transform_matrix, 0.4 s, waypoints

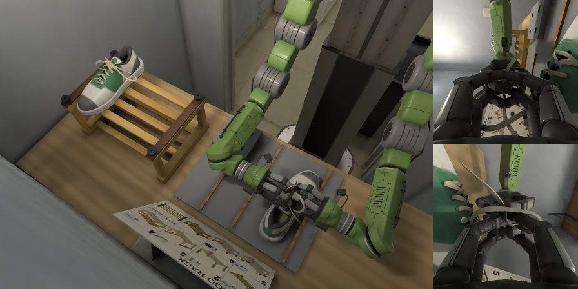R 527 35 155, 2 100 -1, 0 1 100, 0, tips 18 -2 143, 18 10 144, -18 6 143, -18 -6 142. L 510 23 154, -2 -100 -1, -1 1 -100, 0, tips 17 5 131, 18 -6 132, -18 -8 144, -18 4 142. Base. Camera 880 50 1024, -39 -30 -87, -55 84 -4
right matrix: -1.000 -0.002 0.021 0.527 0.021 0.012 1.000 0.035 -0.002 1.000 -0.012 0.155; gripper: 0.000; thumb: 0.018 -0.002 0.143; index: 0.018 0.010 0.144; middle: -0.018 0.006 0.143; ring: -0.018 -0.006 0.142
left matrix: -1.000 -0.006 -0.020 0.510 0.020 0.009 -1.000 0.023 0.006 -1.000 -0.009 0.154; gripper: 0.000; thumb: 0.017 0.005 0.131; index: 0.018 -0.006 0.132; middle: -0.018 -0.008 0.144; ring: -0.018 0.004 0.142
base: 0.000 0.000 0.000

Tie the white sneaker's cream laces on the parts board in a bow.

right matrix: -1.000 0.000 0.021 0.526 0.021 0.132 0.991 0.024 -0.003 0.991 -0.132 0.143; thumb: 0.018 0.003 0.141; index: 0.018 -0.002 0.139; middle: -0.018 -0.004 0.138; ring: -0.018 0.004 0.137
left matrix: -1.000 0.003 -0.020 0.512 0.020 0.137 -0.990 0.034 0.000 -0.991 -0.137 0.142; thumb: 0.018 -0.013 0.116; index: 0.018 0.022 0.108; middle: -0.018 0.002 0.139; ring: -0.018 -0.003 0.139
